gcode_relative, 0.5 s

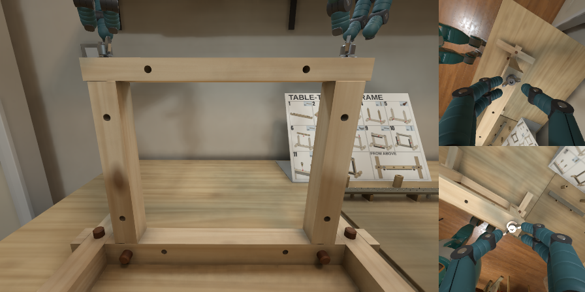R 465 -160 347, 0 0 -100, 54 -84 1, 30, tips 0 -24 146, 12 23 146, -12 23 147. L 468 142 349, 0 1 -100, 92 40 0, 31, tips 0 24 145, 12 -23 147, -12 -23 146. Base. Head 0 15. Camera 201 0 266, 96 0 -27, 0 -100 0

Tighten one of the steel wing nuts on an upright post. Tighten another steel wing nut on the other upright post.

T1 G91 G1 X-0.4 Y-1.6 Z0.1 A-0.2 B0.1 C60.7 S30.0
T2 G91 G1 X-1.5 Y1.6 Z-0.2 A0.1 B0.0 C60.1 S30.4
